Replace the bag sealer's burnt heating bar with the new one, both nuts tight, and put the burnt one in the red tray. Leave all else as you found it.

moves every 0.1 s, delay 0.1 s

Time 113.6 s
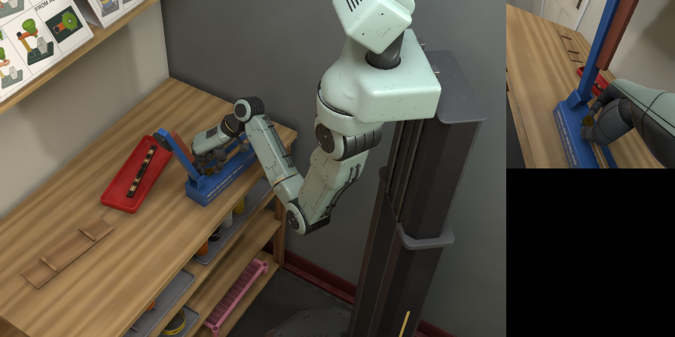C547 R461865589500600500400500503011t519535649i520578651m508552590r486549580e531840524

Rt501515495i502485495m500499496r500500496
R500500499500502500500m500500496
R500500499500511500500t501515496i502486496m500500496r500500497
R500500500500521500500t502515496m500500496r500500497
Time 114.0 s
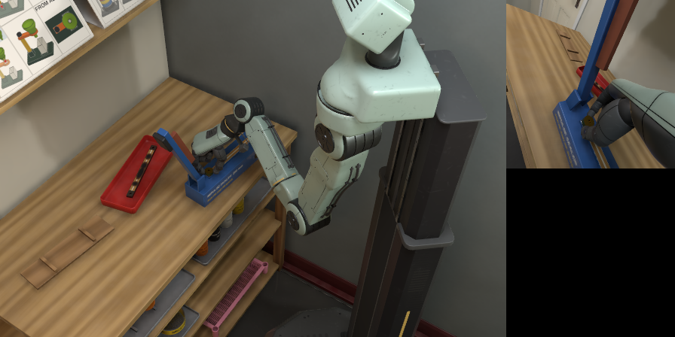C547 R461866589500600500400500506009t519536648i521576650m508552585r486549576e531840523

R500499500500525500500m500500496r500500497
R500499499500526500500m500500496r500501497
R500500500500526500500t505515496m500500496r500501497
R500500500501526500500
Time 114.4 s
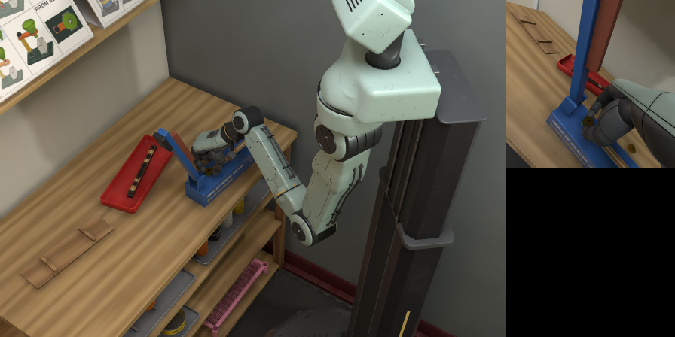C547 R461866589500600499410501543009t516536648i521576650m508552580r486549572e534842516

R500500500501526500500m500501497r500501497
R500500499501524500500
R500500499501515500500
R500500500t507515496m500501499r500501499
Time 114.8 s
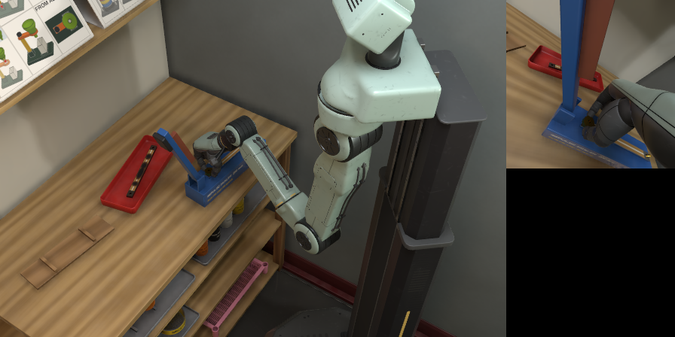C547 R461866589500600500431500573009t516536648i521576650m508553577r486550569e536843510

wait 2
Rt506511498i501491498
Rt502504499i500497499
Rt500499500i500501500
hold
Rt500499500
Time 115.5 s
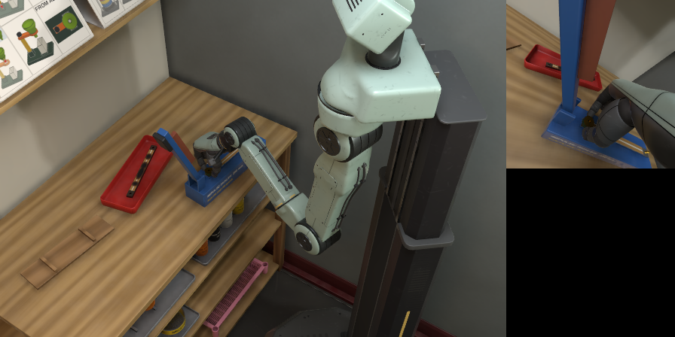C547 R461866589500600500432500573012t516535648i521577650m508554576r486551568e536843510

Ri500501500
Rt500497500i499503500
Rt502494500i499506500m500499504r500499503
Rt503494500m500498508r500498507
Rm500498509r500497508
Rt502499500m500500507r500499507
